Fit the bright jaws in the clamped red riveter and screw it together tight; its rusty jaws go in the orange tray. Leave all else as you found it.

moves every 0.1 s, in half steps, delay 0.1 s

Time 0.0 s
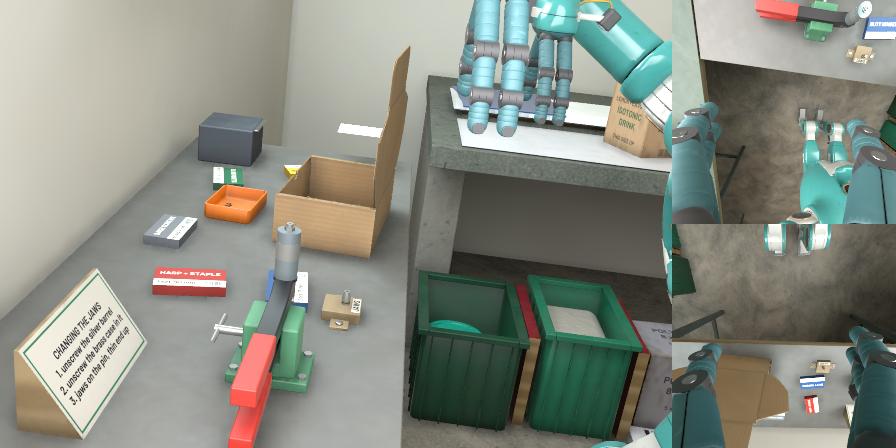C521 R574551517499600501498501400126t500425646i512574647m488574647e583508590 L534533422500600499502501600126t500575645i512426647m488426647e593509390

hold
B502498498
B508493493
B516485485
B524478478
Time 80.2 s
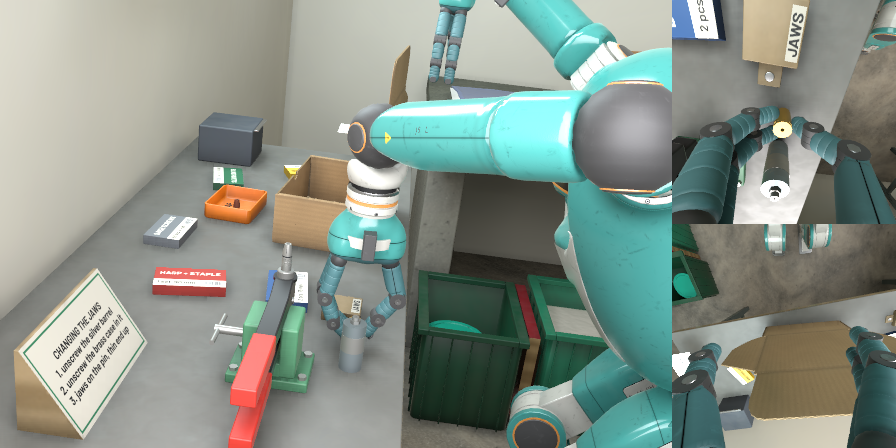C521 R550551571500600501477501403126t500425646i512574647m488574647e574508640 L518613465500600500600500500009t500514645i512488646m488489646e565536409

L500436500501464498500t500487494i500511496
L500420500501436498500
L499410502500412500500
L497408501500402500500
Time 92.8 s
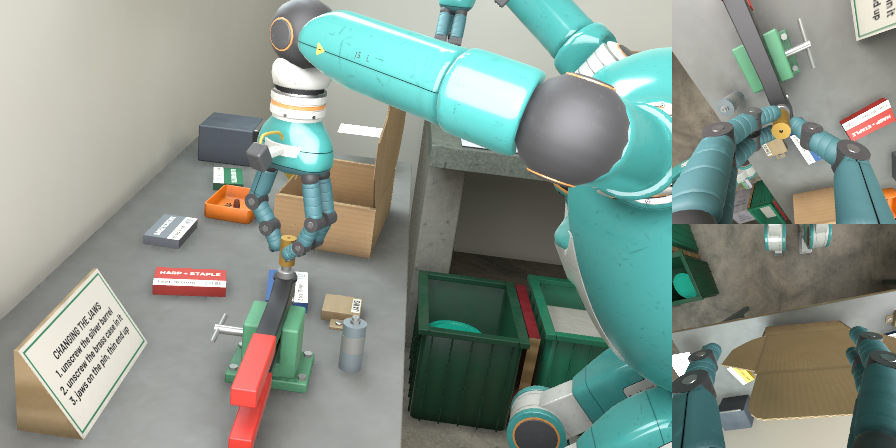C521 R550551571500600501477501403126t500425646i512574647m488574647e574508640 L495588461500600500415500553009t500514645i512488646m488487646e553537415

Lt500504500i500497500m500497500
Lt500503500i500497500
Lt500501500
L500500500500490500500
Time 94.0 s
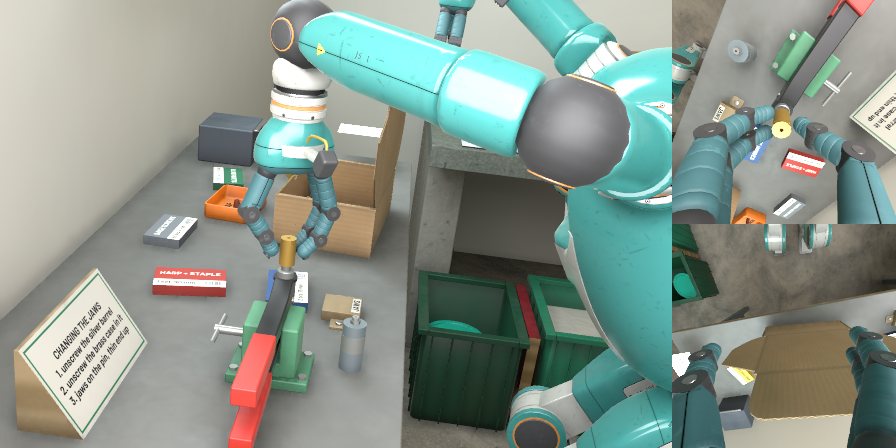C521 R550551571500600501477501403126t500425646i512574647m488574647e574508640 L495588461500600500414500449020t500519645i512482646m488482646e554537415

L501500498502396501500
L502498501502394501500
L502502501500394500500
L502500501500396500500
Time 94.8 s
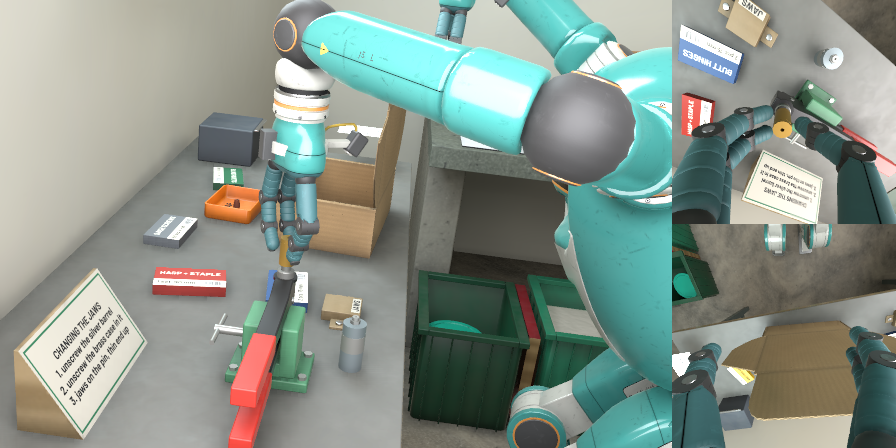C521 R550551571500600501477501403126t500425646i512574647m488574647e574508640 L496588461500600500548500412021t500520646i512481646m488481646e555536414

L499500502501396498500
L501500503500396500500
L501500503500396500500
L499500502500396500500e502494501
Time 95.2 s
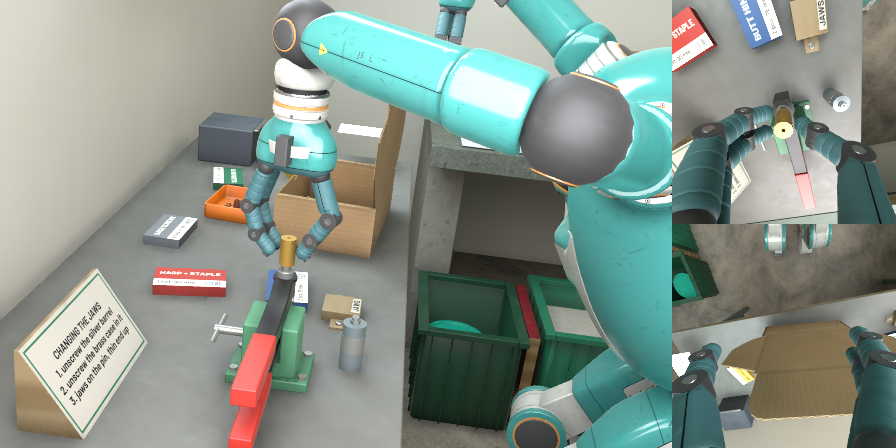C521 R550551571500600501477501403126t500425646i512574647m488574647e574508640 L496588461500600500595500470021t500520646i512481646m488481646e554536414

L499500502500396500500
L499498502502396501500t500495500i500504500m500505500
L500500500502394501500
L500500500500404500500t500495500i500504500
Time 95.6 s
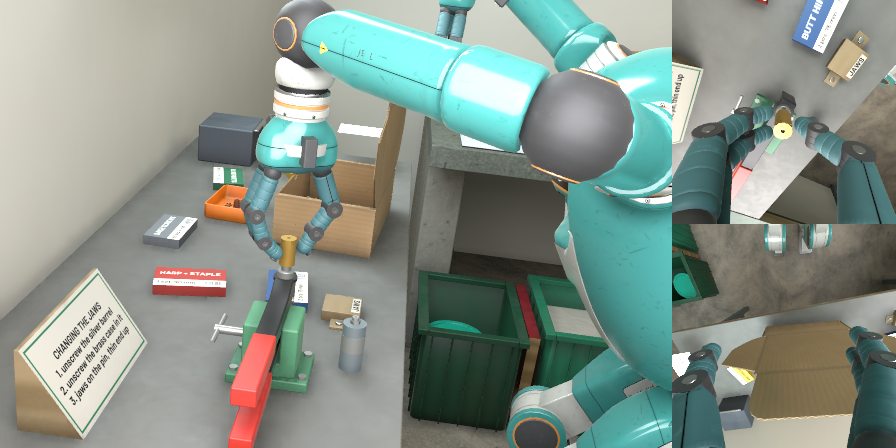C521 R550551571500600501477501403126t500425646i512574647m488574647e574508640 L496588461500600500590500545020t500519646i512481646m488482646e554536415

L499500502500444500500t500495500i500504500m500505500
Lt500500499i500504500m500505500
Li500504500m500502500
L498502499500512500500t500501499i500504500m500500499
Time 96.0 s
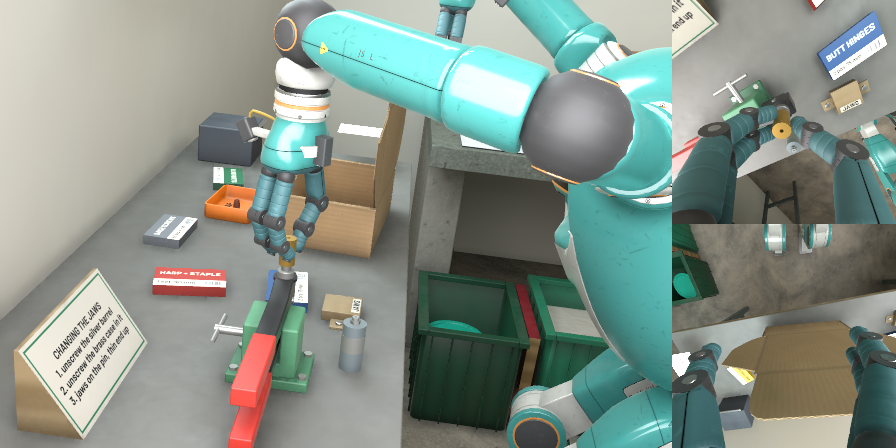C521 R550551571499600501477501403126t500425646i512574647m488574647e574508640 L496588462500600500562500579011t500515646i512486646m488486647e554536414

L500502500500552500500i500505500
L500500500500592500500i500505500m500499500
L501500498498610499500t500497499i500502499m500503499
L501500498498614499500t500492497i500505497m500507498
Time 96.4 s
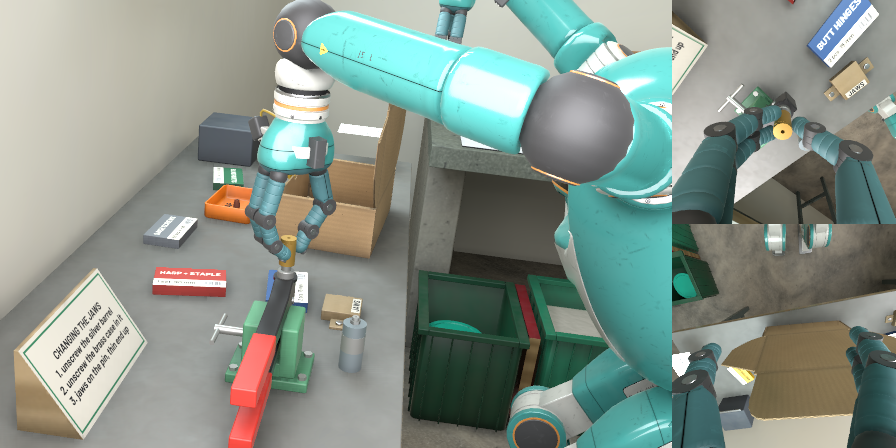C521 R550551571500600501477501403126t500425646i512574647m488574647e574508640 L496588461500600500585500552011t500516645i512489647m488486646e554536414

L501500496500614500500t500486494i500509495m500511496e504494499
L501500496500614500500t500486494i500510495m500510496
L499500497499614502500m500510496
L499500497500614500500i500509496
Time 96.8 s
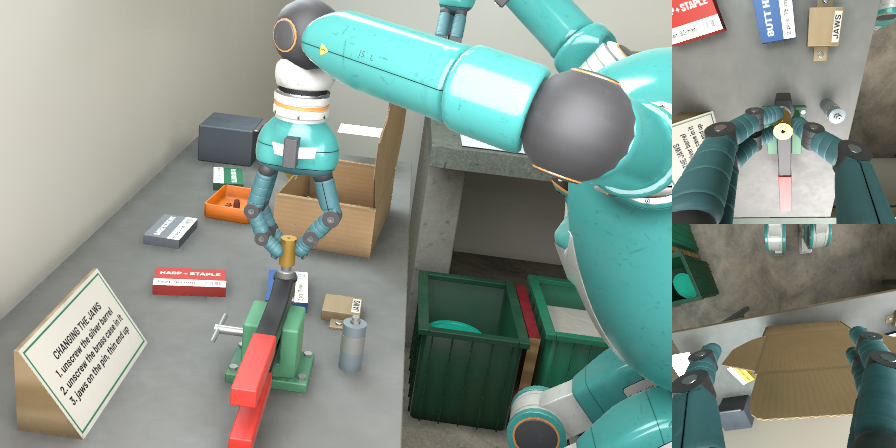C521 R550551571500600501477501403126t500425646i512574647m488574647e574508640 L496588461500600500596500472007t500514645i512491646m488489646e554536414

L497498497500612500500
L497500497500612500500
L497498497499614502500
L494498498499614502500
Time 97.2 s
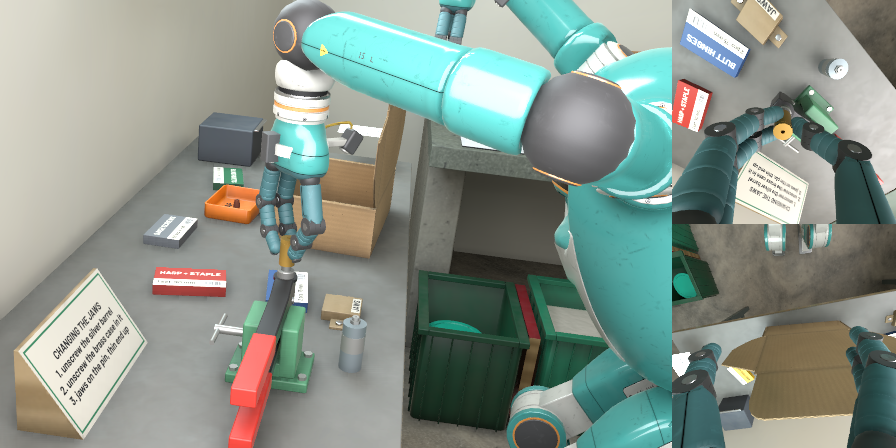C521 R550551571499600501477501403126t500425646i512574647m488574647e574508640 L496588461500600500544500410007t500514644i512491645m488489646e554536414

L494500498500614500500
L494500498500612500500e497496503
L494500500499612502500
L494498500499614502500
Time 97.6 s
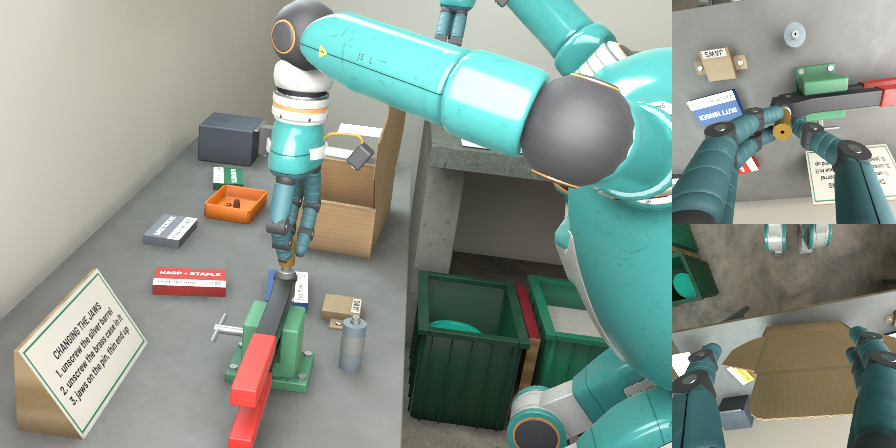C521 R550551571499600501477501403126t500425646i512574647m488574647e574508640 L496588461501600501463501407007t500514644i512491646m488489646e554536414

L495498503499614502500
L495500503499614502500
L495500503499614502500
L497498503500614500500
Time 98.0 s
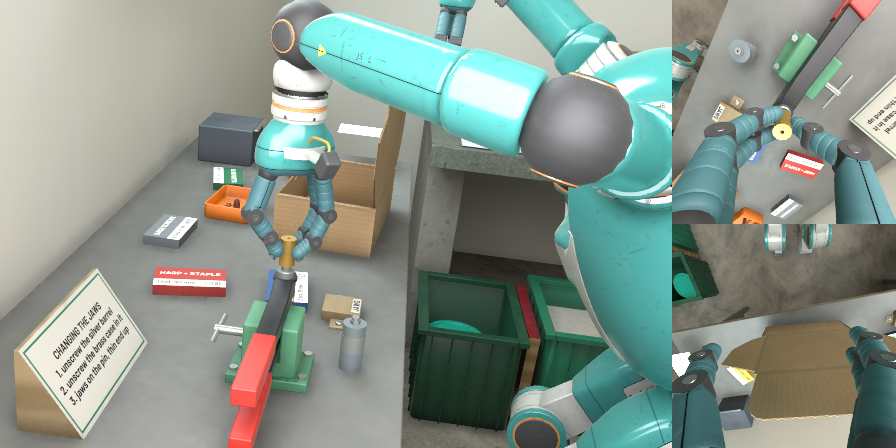C521 R550551571499600501477501403126t500425646i512574647m488574647e574508640 L495588461500600500406500465007t500514644i512491646m488488646e554536414

L497500503500614500500
L499500504500602500500t500492497i500506498m500508497
L499498504499562502500t500498499i500502499m500503499
L499500504499524502500t500501500i500499500m500499500
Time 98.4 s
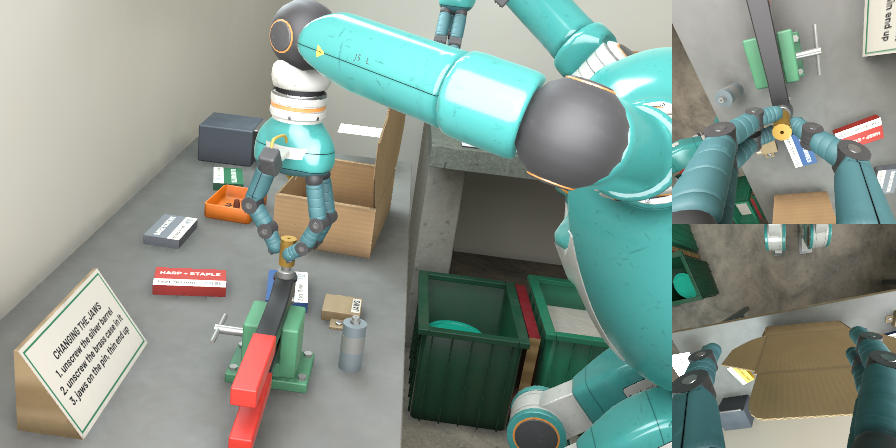C521 R550551571500600501477501403126t500425646i512574647m488574647e574508640 L495588461501600500410500543007t500514644i512491646m488488646e553537415

L499500502500506500500t500502500i500498500m500498500
Lt500503500i500497500m500497500
L497500501t500504500i500497500m500497500
Lt500503500m500497500
